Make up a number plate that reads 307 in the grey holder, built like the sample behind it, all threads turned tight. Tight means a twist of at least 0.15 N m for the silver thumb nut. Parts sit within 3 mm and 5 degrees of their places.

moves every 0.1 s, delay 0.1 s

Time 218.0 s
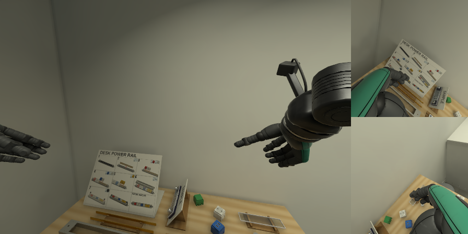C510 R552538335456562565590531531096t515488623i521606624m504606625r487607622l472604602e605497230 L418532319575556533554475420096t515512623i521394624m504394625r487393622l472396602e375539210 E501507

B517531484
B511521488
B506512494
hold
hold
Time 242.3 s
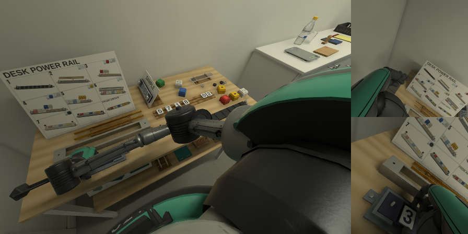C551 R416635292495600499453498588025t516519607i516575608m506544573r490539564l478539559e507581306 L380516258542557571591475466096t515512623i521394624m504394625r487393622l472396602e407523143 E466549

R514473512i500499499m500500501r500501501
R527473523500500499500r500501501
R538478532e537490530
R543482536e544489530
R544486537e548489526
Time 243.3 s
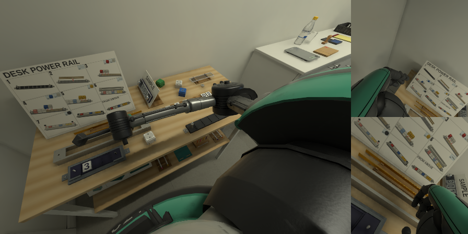C551 R450619320497600500453499588025t516519607i516575607m506544574r490540566l478539559e542573325 L380516258542557571591475466096t515512623i521394624m504394625r487393622l472396602e407523143 E466549

R545497537e553478503
R545497537500500499500
R545498537
R545498537
R545499537500500499500
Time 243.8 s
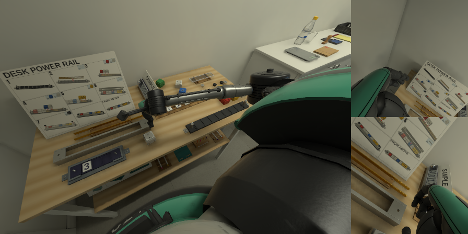C551 R473617339497600500453499588025t516519607i516575607m506544574r490540566l478539559e569562326 L380516258542557571591475466096t515512623i521394624m504394625r487393622l472396602e407523143 E466549

R545500538
R545500538
R546501537500500499500
R546501537
R545502538
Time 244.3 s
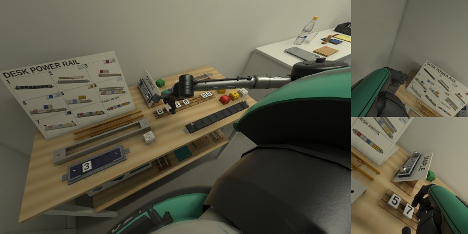C551 R498617360499600500452500588025t516519607i516575607m506544574r490540566l478539559e591548317 L380516258542557571591475466096t515512623i521394624m504394625r487393622l472396602e407523143 E466549

R545502538
R545503537500500499500
R545504537
R545505537
R545507537
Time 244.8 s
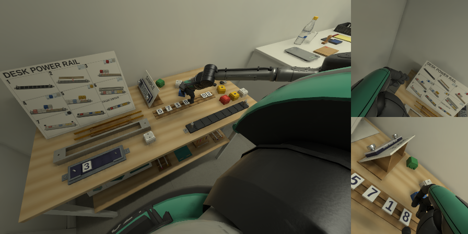C551 R521619379499600500452500588025t516519607i516575607m506544574r490540566l478539559e598542311 L380516258542557571591475466096t515512623i521394624m504394625r487393622l472396602e407523143 E466549

R545508536500500499500
R544511535
R543513535
R536516530
R525517521
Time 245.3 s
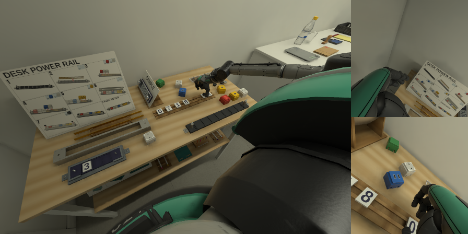C551 R542625396499600499452500588025t516519607i516575607m506544574r490540566l478539559e597543312 L380516258542557571591475466096t515512623i521394624m504394625r487393622l472396602e407523143 E466549

R514515511
R506508504501500499500
hold
hold
hold
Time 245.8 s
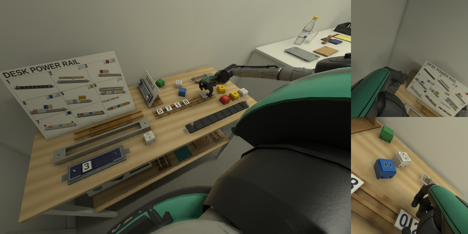C551 R546629399500600500452500588025t516519607i516575607m506544574r490540566l478539559e596545313 L380516258542557571591475466096t515512623i521394624m504394625r487393622l472396602e407523143 E466549

hold
R501507500500501500500
R503513500499502500500
R502516500
R501514500
R500509499
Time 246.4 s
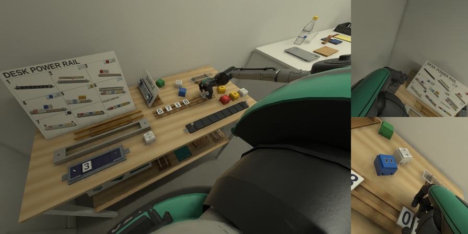C551 R546633400500600499454501589025t516519607i516575607m506544574r490540566l478539559e595547314 L380516258542557571591475466096t515512623i521394624m504394625r487393622l472396602e407523143 E466549

hold
hold
R500500500501500500500t500502499i500498500
Rt501504499i501495500
R500500500501500501500
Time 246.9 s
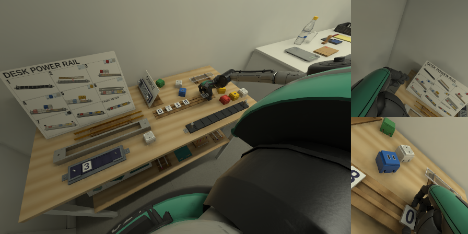C551 R546635399500600500454500589024t516519607i516574607m506544574r490540566l478539559e595547314 L380516258542557571591475466096t515512623i521394624m504394625r487393622l472396602e407523143 E466549

Ri501496500
Rt500498500i499500500
Rt499500500i500498500m500500499r500500499
Rt500503499i501496498m500500497r500500497l500500497
Rt500505499i501495498l501500497
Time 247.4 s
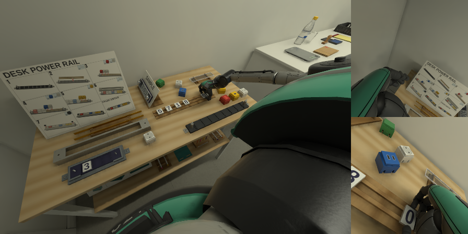C551 R546635399499600501454499589021t516521606i517570607m506544574r490540565l478539559e595547314 L380516258542557571591475466096t515512623i521394624m504394625r487393622l472396602e407523143 E466549

Rm500500497r500500497
R500498500t501506499i501494499m500500497r500500497l501501498
R498490499m500500497l501500498
R494480496i501493498m500500497r500500497l500500498
R482475485t500506498m500500497r500500497l500500498
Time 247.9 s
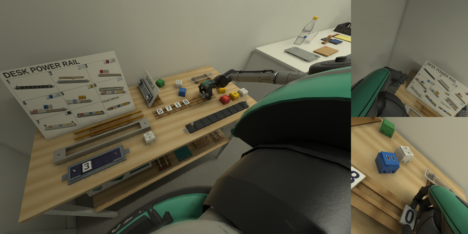C551 R546633399499600501454499589019t517523607i518569608m506544569r490540561l479540555e596546313 L380516258542557571591475466096t515512623i521394624m504394625r487393622l472396602e407523143 E466549

R469476474
R461480467501500500500m500500497r500501498l500501498
R459485466
R457489465m500500497l500501498
R457491464500500501500m500501498r499501499
